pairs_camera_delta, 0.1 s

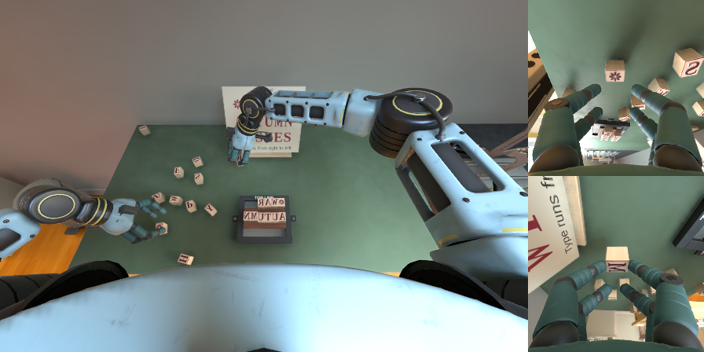R -101 -68 607, -38 51 77, 16 86 -49, 25, tips 19 -19 131, 19 23 131, -19 13 129, -19 -13 128. L -313 135 513, 38 38 84, -22 -85 48, 39, tips 18 28 131, 19 -27 131, -19 -27 131, -19 28 131. Base. Head 0 60. Camera 585, 0 -50 -87

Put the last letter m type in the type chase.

R: position x=+9 y=+13 z=-23 rotation rx=-0.5 ry=-10.4 rz=-18.3 grip=-15 thumb thumb_x=+0 thumb_y=+5 thumb_z=-2 index index_x=+0 index_y=-9 index_z=-3 middle middle_x=+0 middle_y=+0 middle_z=+0 ring ring_x=+0 ring_y=-1 ring_z=+1 | L: position x=+0 y=+0 z=+0 grip=+1 thumb thumb_x=+0 thumb_y=+0 thumb_z=+0 index index_x=+0 index_y=+0 index_z=+0 middle middle_x=+0 middle_y=+0 middle_z=+0 ring ring_x=+0 ring_y=-1 ring_z=+0 | base forward=+0 left=+0 turn_left=+0.0 | head pan=+0.1 tilt=+0.0
